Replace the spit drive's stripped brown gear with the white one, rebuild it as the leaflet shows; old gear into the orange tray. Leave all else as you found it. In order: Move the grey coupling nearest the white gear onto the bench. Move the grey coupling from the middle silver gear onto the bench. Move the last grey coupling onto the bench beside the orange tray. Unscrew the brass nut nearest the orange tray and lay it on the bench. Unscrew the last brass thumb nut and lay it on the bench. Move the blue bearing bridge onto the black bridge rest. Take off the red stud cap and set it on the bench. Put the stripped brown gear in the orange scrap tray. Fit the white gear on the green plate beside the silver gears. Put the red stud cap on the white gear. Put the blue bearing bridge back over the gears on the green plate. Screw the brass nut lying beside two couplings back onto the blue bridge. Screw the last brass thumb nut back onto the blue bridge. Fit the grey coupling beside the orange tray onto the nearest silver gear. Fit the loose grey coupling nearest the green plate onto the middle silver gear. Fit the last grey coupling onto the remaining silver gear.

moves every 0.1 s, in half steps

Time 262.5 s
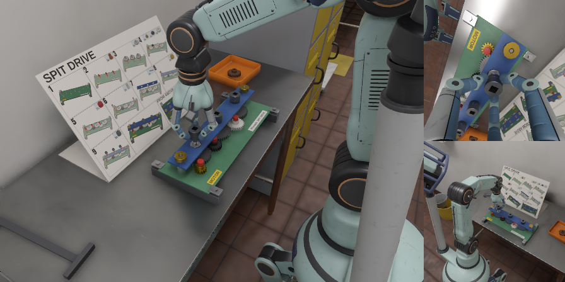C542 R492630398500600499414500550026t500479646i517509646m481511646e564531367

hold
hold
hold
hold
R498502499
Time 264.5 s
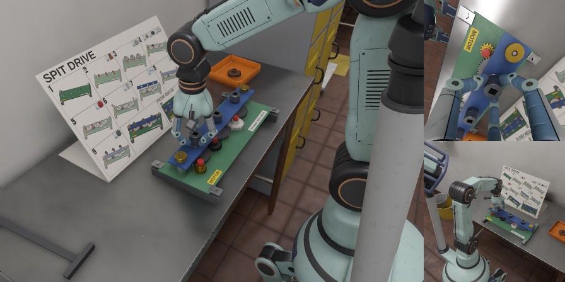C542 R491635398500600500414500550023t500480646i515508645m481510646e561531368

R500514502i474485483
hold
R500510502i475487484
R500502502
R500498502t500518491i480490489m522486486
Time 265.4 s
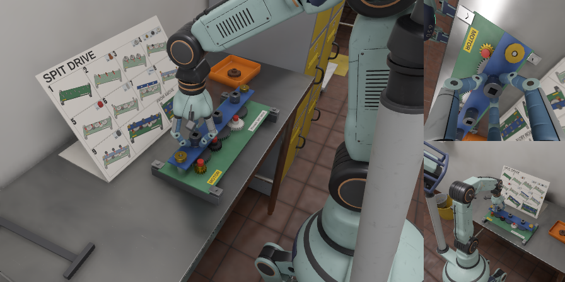C542 R491635398500600500414500550028t500477646i518508646m479511646e561531368

Rt500495500i507505500m495503500
Rt500495501i508506501m496502501
Rt500497501i505504501m498501501
hold
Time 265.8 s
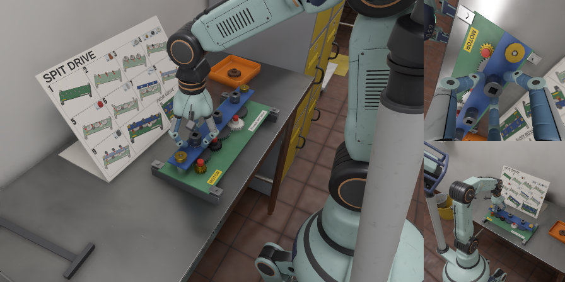C542 R491635398500600500414500550041t500472647i525514646m475514646e561531368

hold
R500494502
R503484503
R502472501
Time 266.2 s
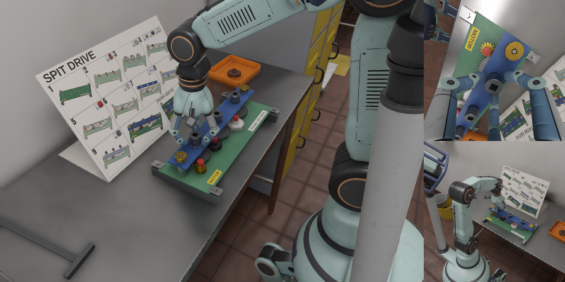C542 R492633398500600500414500550041t500471647i525514646m475514647e562531368

R500464500
R500468500
R500478500
hold
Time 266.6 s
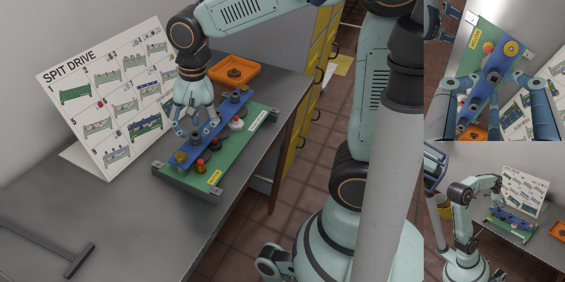C542 R492627398500600500414500550041t500471647i525514646m475514647e565531367

R500498500
hold
Rt500506500i496498500m505498500
hold
Rt500506500i496498500m505498500
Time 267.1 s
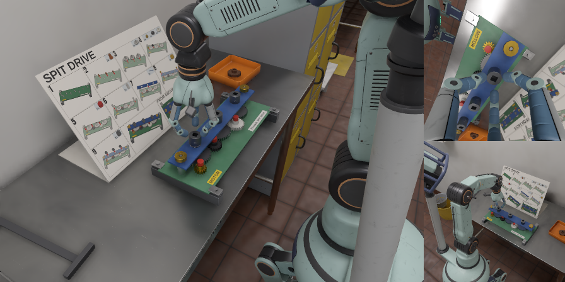C542 R492627398500600500414500550033t500476647i522512646m479512647e565531367

Rt500506500i496498500m505497500
Rt500506500i496498500m505497500
Rt500506500i496498500m505497500
Rt500506500i496498500m505497500
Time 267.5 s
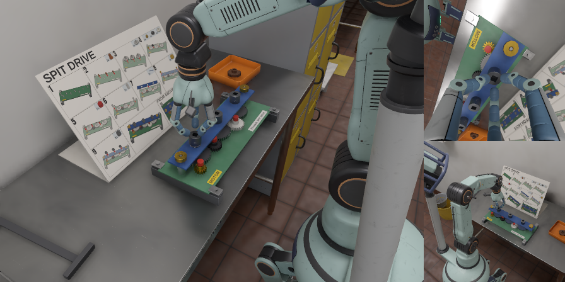C542 R492627398500600500414500550021t500483647i518510646m484509647e565531367

Rt500506500i496498500m505497500
Rt500506500i496498500m505497500
Rt500506500i496498500m505497500
Rt500506500i496498500m505497500
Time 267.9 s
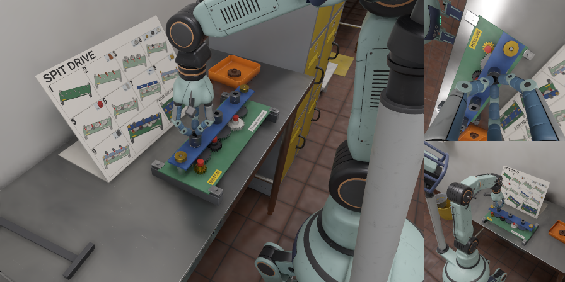C542 R492627398500600500414500550009t500491647i513508647m490506647e565531367

Rt500506499i496497500m505497499
Ri496497500m505497499
Ri496497500m505497500
R500502500t500502500i495498500
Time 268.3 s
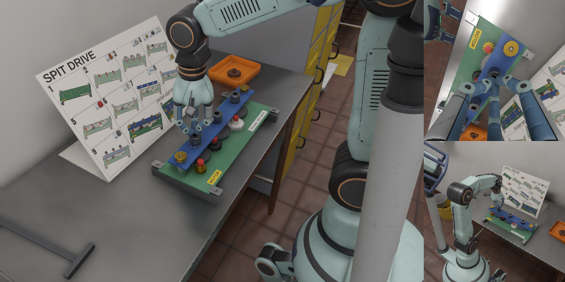C542 R492627398500600500414500550001t500494647i509505647m493505648e565531367

R500506500i495497500m504497499
R500508500t500502499i496498499
R500508500t500506497i495497497m507495496
R500510500t500505497m506496496
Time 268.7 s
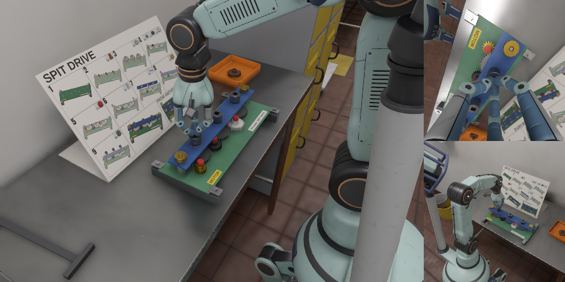C542 R492628399500600500414500550000t500494648i508504647m494504648e564531367

R500514500t500506497i495497497m507496496
R500518498i494497497
R501524498t500516491i482490488m519488487
R501526498t500525483i471484475m531482474
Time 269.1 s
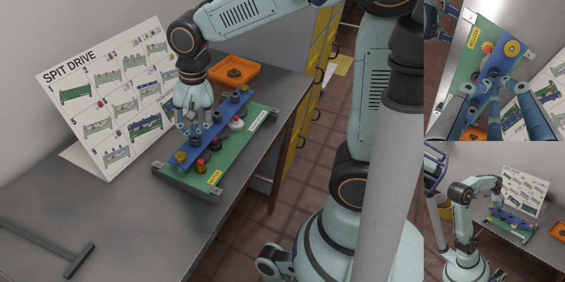C542 R491629399500600501414499550000t500494647i507503646m495503647e564531367

R501524498t500530478i466481468m535479466
R501526498
hold
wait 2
R501512496
